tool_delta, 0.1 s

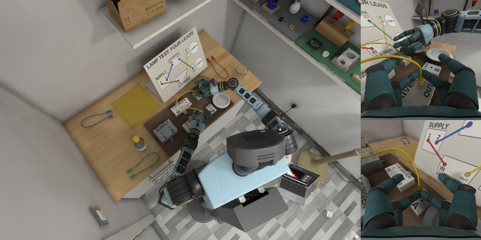R 111 1162 640, -94 35 1, 1 1 100, 66, tips 19 -41 131, 19 41 131, -19 5 125, -19 -6 125. L 139 1155 490, 36 11 93, 93 -2 -36, 67, tips 19 42 131, 19 -41 131, -19 -9 126, -19 9 126. Base. Camera 1260, 0 94 35, 100 0 0

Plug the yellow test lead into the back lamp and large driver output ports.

R495502502500500500501t500500500i500500500m500490494r500510494 L492499501500499500499t500500500i500500500m500513493r500487493 B500500500
